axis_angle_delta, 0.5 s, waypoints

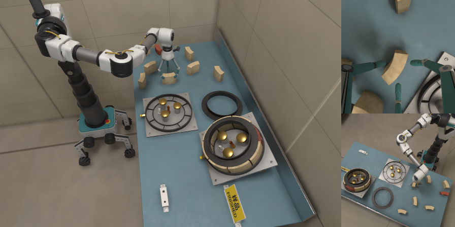R 619 -131 80, 0 0 -100, -7 -100 0, 69, tips 0 -41 199, 36 20 199, -35 20 199. Base. Camera 465 -1252 1086, 8 62 -78, 98 -18 -4

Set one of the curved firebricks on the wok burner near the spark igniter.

position: 0.0 0.1 -1.9; rotation: -0.03 0.55 -0.84 0.4; gripper: 5.4; thumb: 0.0 0.8 0.0; index: -0.8 -0.4 0.0; middle: 0.8 -0.4 0.0
base: 0.0 0.0 0.0
